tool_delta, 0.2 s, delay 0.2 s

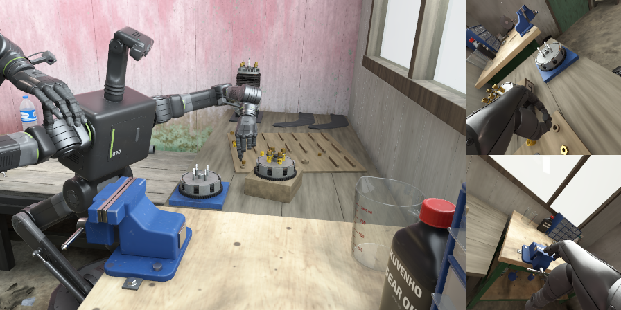R -368 238 821, 30 94 -17, 82 -35 -46, 96, tips 15 -12 123, 21 106 124, 4 106 125, -13 107 122, -28 104 102. L 40 473 1300, 0 100 0, 13 0 99, 5, tips 15 -32 124, 16 -60 126, 7 -44 67, -10 -40 60, -21 -39 54. Base. Camera 541, 1 34 94, 100 -2 0

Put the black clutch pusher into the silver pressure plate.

R499500501 L536418468500500500495t501489497i502511497m500500497r500499498l500499498
